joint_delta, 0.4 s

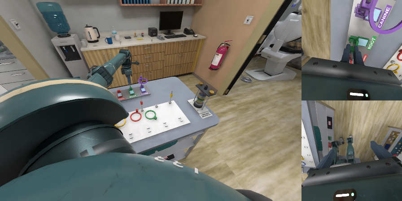R joints 134 56 -105 118 -59 98 -119, 351 -224 359, 0 0 -100, 0 -100 0, 110. L joints 55 60 -33 36 -121 91 -58, 433 673 95, -1 0 -100, -41 -91 0, 12. Torso joints 433. Base. Head 46 44. Camera 86 60 545, 50 52 -69, 72 -69 0

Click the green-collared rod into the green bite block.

R499495500497500499501500 L502486495469498485487488 B500500500
